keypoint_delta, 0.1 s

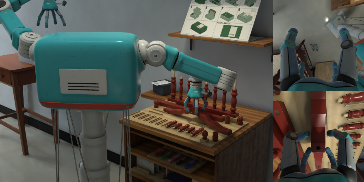R 303 668 1797, 1 100 -1, -100 2 7, 60, tips 0 -37 123, 37 0 123, 0 37 123, -37 0 123. L -463 242 2003, 0 100 0, 99 0 -11, 126, tips 0 73 123, 73 0 123, 0 -73 123, -73 0 123. Base. Camera 746, 0 30 95, 100 1 0

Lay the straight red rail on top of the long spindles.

R500490501496501500505500499t500501500i497500499m500497499r503500499 L500500500 B500500500
